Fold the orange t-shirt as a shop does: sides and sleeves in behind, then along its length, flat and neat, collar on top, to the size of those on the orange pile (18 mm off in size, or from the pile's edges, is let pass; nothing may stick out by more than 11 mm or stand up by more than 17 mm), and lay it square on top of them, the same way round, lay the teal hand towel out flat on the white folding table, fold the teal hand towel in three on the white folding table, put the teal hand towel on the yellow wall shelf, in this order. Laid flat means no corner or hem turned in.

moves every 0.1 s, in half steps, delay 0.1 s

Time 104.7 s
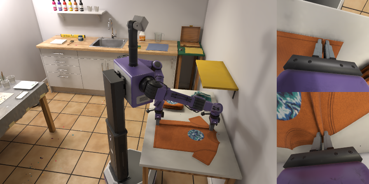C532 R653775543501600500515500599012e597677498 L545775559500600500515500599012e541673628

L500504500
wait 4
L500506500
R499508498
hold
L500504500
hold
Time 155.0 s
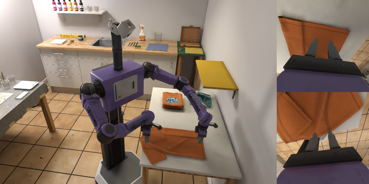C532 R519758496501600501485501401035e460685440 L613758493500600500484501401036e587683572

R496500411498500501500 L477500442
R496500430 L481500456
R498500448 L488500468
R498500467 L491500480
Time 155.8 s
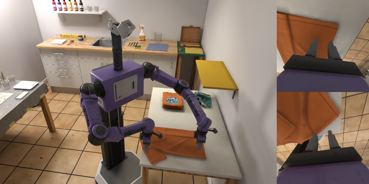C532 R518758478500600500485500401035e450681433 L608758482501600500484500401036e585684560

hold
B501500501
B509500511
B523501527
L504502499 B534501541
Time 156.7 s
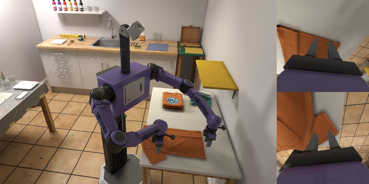C532 R538759475499600500496500400035e473681423 L627760489499600501497501400036e592684565

hold
hold
hold
hold
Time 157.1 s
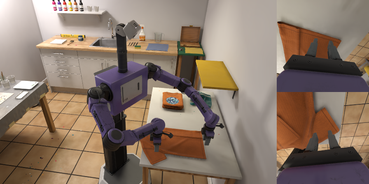C532 R534757476501600500496500400035e473681423 L623757490501600500496500400036e592684564

hold
hold
hold
R495502497 L496502495
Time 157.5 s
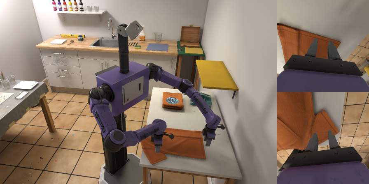C532 R535758475500600500496500400035e473681423 L624758489500600500496500400036e592684564

R495508491500502500500 L495510485502502499500
R490516482500506500500 L488516470502506499500
R482520476500508500497 L480518458504508499497
R472526471500510500500 L472522446504510499500
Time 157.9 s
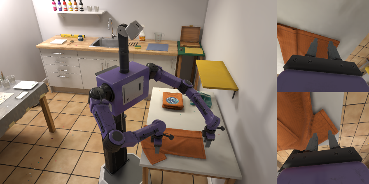C532 R535759474500600500494500400035e472682422 L624760487500600501495501400035e592684562

R468530466500512500500 L467528437506512498500
R470534466500512500500 L469532436504512499500
R474538466500510500500 L473536442504512499500e463520424
R481540475500508500500 L481536456504508499500
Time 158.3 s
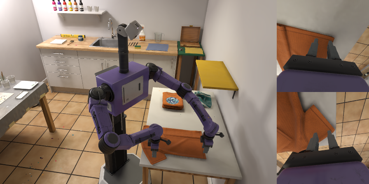C532 R530764469500600500488500401032e467683421 L619764477501600504488504401033e588685551

R486540482 L486538469
R491536490 L492536482
R496532495 L495534491500502500500
R499524498 L499526496
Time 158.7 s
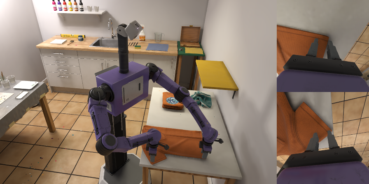C532 R527771466500600500485500401032e463686420 L616770472501600505486506401033e582688542

R500518500 L499518498
R500510500 L502510499
hold
hold
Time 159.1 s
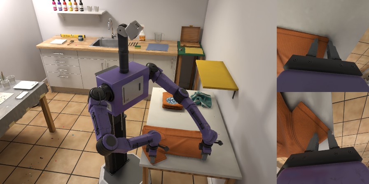C532 R527773466500600500485500401032e463687421 L616773472501600505485505401033e580689539

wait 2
R502502499 L502502499
R504504499 L504504499
R504506499 L504506499
R504506499 L504508499
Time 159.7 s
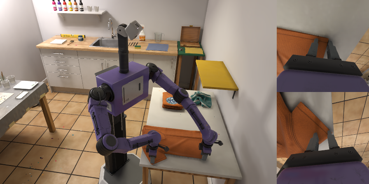C532 R528774465500600500485500401032e463687421 L616774472501600505485505401033e580689538

R502506499 L502508499
R500508500500502500494 L500508500500500500495
R499508503 L499508504
R499508504500500500495 L500508506500500500495
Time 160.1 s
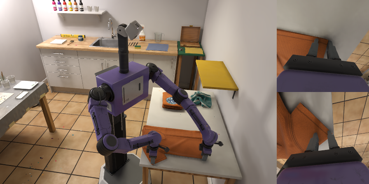C532 R528775465500600500485500401027e464688422 L617775471501600505485505401028e578689537

R500508506 L501508508
R500506506500500500495 L502508508500500500495
R501506508 L502508508
R501506508501500502495 L502508508500500500495
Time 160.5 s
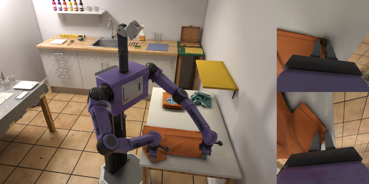C532 R528775466501600500485500401018e464688422 L617775472502600505485505401018e579689538

R501506508501500502500 L501508510
R501506508501500502496 L501508510500500500495
R501506508 L501506510
R501506508500500500497 L503508510501500502497
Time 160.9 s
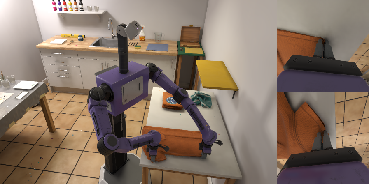C532 R528775467501600500485500401009e465688422 L617775473502600505485505401009e580690540

R501506508 L503508510
R501506508 L503508510
hold
R499506504501500502500
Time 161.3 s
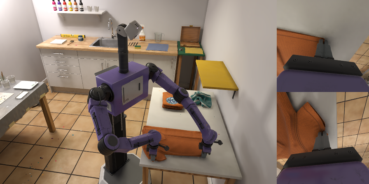C532 R529775468501600499485500401003e465688423 L617775474501600505485505401004e581690541

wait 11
R501508502
hold
R501506502
hold
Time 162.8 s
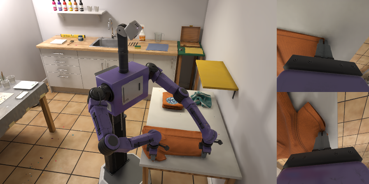C532 R529775468501600499485500401003e466688423 L617775475501600505485505401004e581690541

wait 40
R499504503
R499498504 L501504504
R500488506 L500500506
R501478508 L501496508
R502464512 L501490508
R502456514 L501484508498500501500
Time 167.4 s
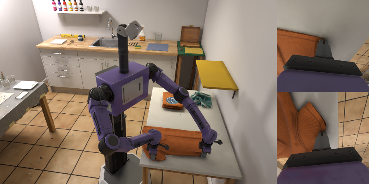C532 R529773469500600500485500401003e466688422 L617775475501600505485505401003e582690542

R502450520501500502500 L501478508
R502450525 L501478508
R505450530 L502478512
R505452534 L502478512
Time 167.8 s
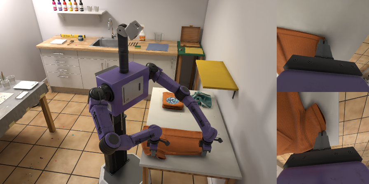C532 R529766472500600500485500401003e467685422 L618772476501600505485505401003e584689546

R507454540 L503478516498498501500
R505458542 L503480516
R507462546 L502482518
R507466548 L502484518498500501500
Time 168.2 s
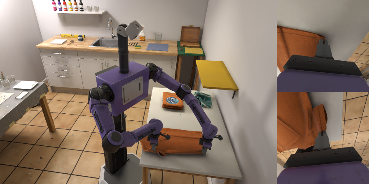C532 R530758478500600500485500401003e471682422 L618768479501600504485504401003e587687550

R508470550498500501500 L502486518
R509474554 L502488520498500501500
R510476556 L502490520498500501500
R508478558 L503490522498500501500e508502531
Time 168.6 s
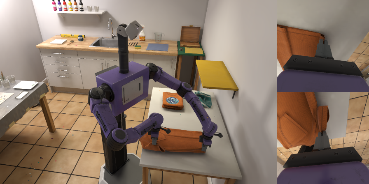C532 R531753486499600499485499401003e477681425 L618766481501600503485503401003e589686555

R508482558 L503492522498500501500
R508486558 L503492522498500501500
R508492558 L505494522498500501500
R508496558 L504494520496500501500
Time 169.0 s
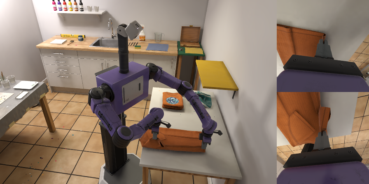C532 R533750495499600499485499401003e484681429 L619764485501600502485502401003e590686560

R508500558498500501500 L503498522
R509504560e535516543 L503500522
R509508560 L503502522498500501500
R509512560 L503504522
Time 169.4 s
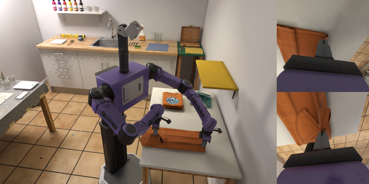C532 R534750505499600498485498401003e490682435 L619764489500600500485500401003e592685564

R508516556 L503506522498500501500
R508520556 L502506520498500501500
R507524554499500498500 L502508520
R506530551 L502510518498500501500
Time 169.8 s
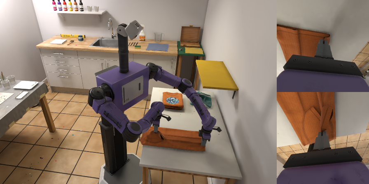C532 R535752514499600498485498401003e495685443 L620765492500600499485499401003e592685568

R507536546 L502514518498500501500
R505540542500500500500 L503516516
R506544538 L502518514498500501500
R505546534 L502518512e495512512
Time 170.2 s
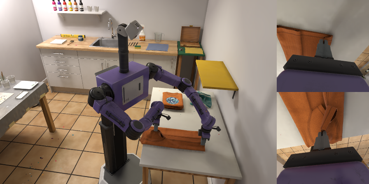C532 R537757522499600497485497401003e498689450 L620766495500600498486498401003e592685571

R504548530 L501520510498500501500
R502548525 L501518508
R502544518 L500518506
R502538512 L500516506
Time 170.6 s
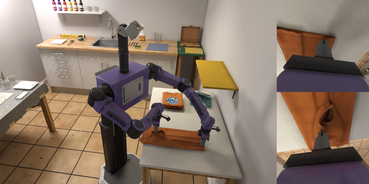C532 R537765527499600497485497401003e499693456 L621770497499600497485497401003e592687572

R501528508 L499512504
R499520504 L501508502
R501512502
hold
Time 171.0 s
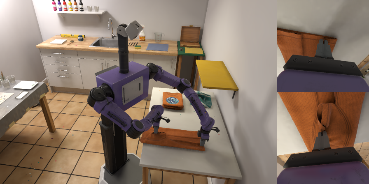C532 R538770529499600497485497401003e498696459 L621772498499600497485497401003e591688572

R500502500
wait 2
R500500500498500501500 L499500503
R500500500498500501496 L499498504
R501498502 L501498508
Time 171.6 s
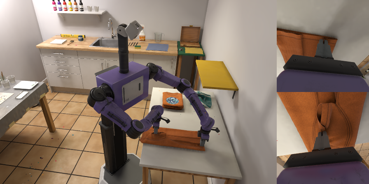C532 R538771529499600497485497401003e498696459 L621772498499600497485497401003e591688572

R499498503500500500510 L501498510500500500509
R499498504 L502498512
R499496504500500500514 L501498510500500500518
R501494504 L501494508
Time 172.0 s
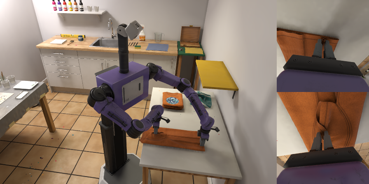C532 R538771529499600497485497401012e499696460 L621772499499600497485497401012e591687573

R501492504500500500512 L499492504500500500509
R501488504 L499488504
R499482504500500500512 L502484506500500500508
R499478504 L502482506
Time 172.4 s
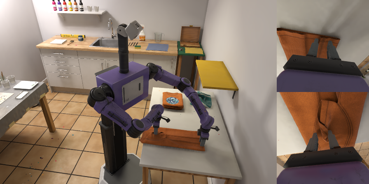C532 R538770530499600497485497401036e499695460 L621771500499600497485497401032e592687575

R501476502500500500507 L502478506500500500505
R500472500 L500472506
R498464494502500499500 L501464508502500499500
R498452488504500499500 L501452510504502499500e506484517
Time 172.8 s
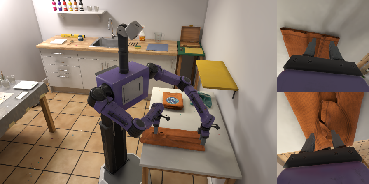C532 R538766530499600497485497401055e500694460 L621767501499600497485497401045e592685577

R499444484 L501446510e507482515
R497450484504500499500 L500450506504502499500e504484513
R498460486 L500462506504500499500e505484509
L499476503e503492503
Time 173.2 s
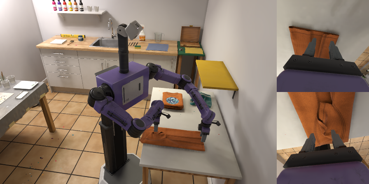C532 R538758528500600499485499401055e500690455 L622760503500600498485498401045e593682579

hold
R499496498 L501496502
hold
hold
